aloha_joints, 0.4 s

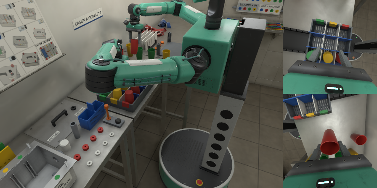R joints 98 38 -86 100 -79 92 -29, 583 -139 1065, -1 11 -99, 100 5 0, 58. L joints 115 57 -114 122 -66 56 -32, 483 166 1024, 1 -47 -88, -100 -4 1, 64. Torso joints 619. Base. Camera -105 993 1618, 40 -68 -61, -88 -48 -4
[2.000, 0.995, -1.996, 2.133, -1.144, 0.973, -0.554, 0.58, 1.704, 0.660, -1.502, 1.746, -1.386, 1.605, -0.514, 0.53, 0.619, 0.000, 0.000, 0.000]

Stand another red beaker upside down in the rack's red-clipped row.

[1.868, 1.089, -1.897, 2.126, -0.966, 0.795, -0.755, 0.58, 1.601, 0.742, -1.397, 1.823, -1.288, 1.392, -0.527, 0.44, 0.624, 0.000, 0.000, 0.000]
